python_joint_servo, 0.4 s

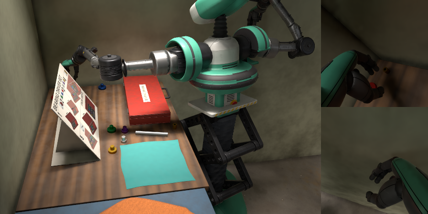R joints -53 68 125 139 99 -115 47, 240 -398 360, -1 -1 -100, 89 -45 0, 26, tips 15 26 124, 23 67 125, 6 67 125, -10 40 66, -21 39 60. L joints 89 80 -87 83 56 -47 48, 585 569 110, 14 8 -99, -85 -50 -16, 36, tips 15 -21 124, 24 -72 125, 6 -72 125, -10 -40 66, -21 -39 60. Torso joints 220. Base. Camera -930 904 810, 73 -45 -51, -50 -86 3
right.servo_j([-0.926, 1.190, 2.177, 2.422, 1.734, -2.008, 0.825])
right.gripper.move(0.026)
right.move_thumb(0.015, 0.026, 0.124)
right.move_index(0.023, 0.067, 0.125)
right.move_middle(0.006, 0.067, 0.125)
right.move_ring(-0.010, 0.040, 0.066)
right.move_little(-0.021, 0.039, 0.060)
left.servo_j([1.560, 1.390, -1.522, 1.449, 0.978, -0.827, 0.845])
left.gripper.move(0.036)
left.move_thumb(0.015, -0.021, 0.124)
left.move_index(0.024, -0.072, 0.125)
left.move_middle(0.006, -0.072, 0.125)
left.move_ring(-0.010, -0.040, 0.066)
left.move_little(-0.021, -0.039, 0.060)
torso.move(0.220)
base.move(0.000, 0.000, 0.000)

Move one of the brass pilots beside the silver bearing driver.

right.servo_j([-0.926, 1.193, 2.178, 2.420, 1.735, -2.010, 0.826])
right.move_index(0.023, 0.068, 0.125)
right.move_middle(0.006, 0.068, 0.125)
left.servo_j([1.562, 1.383, -1.537, 1.420, 0.967, -0.806, 0.859])
left.move_index(0.024, -0.072, 0.126)
left.move_ring(-0.011, -0.040, 0.066)
